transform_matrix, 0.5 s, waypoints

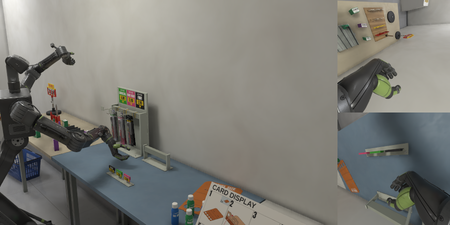R 605 -255 102, 80 -59 -12, -30 -21 -93, 29, tips 15 25 125, 21 68 126, 4 69 125, -13 69 122, -27 70 109. L 458 533 647, 71 69 15, 30 -48 83, 28, tips 15 -25 124, 21 -68 125, 4 -68 125, -13 -69 121, -27 -70 110. Base. Camera -7 -2064 863, 43 86 -26, 89 -45 -1
right matrix: -0.521 -0.298 0.800 0.605 -0.782 -0.209 -0.587 -0.255 0.342 -0.931 -0.124 0.102; gripper: 0.029; thumb: 0.015 0.025 0.125; index: 0.021 0.068 0.126; middle: 0.004 0.069 0.125; ring: -0.013 0.069 0.122; little: -0.027 0.070 0.109
left matrix: -0.640 0.296 0.708 0.458 0.543 -0.478 0.691 0.533 0.543 0.827 0.145 0.647; gripper: 0.028; thumb: 0.015 -0.025 0.124; index: 0.021 -0.068 0.125; middle: 0.004 -0.068 0.125; ring: -0.013 -0.069 0.121; little: -0.027 -0.070 0.110
base: 0.000 0.000 0.000

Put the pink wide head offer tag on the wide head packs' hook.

right matrix: -0.818 -0.159 0.553 0.583 -0.574 0.292 -0.765 -0.306 -0.040 -0.943 -0.330 0.088; thumb: 0.015 0.024 0.125; middle: 0.004 0.069 0.126
left matrix: -0.640 0.297 0.708 0.458 0.543 -0.478 0.691 0.533 0.544 0.827 0.145 0.647; index: 0.021 -0.069 0.125; little: -0.027 -0.071 0.110
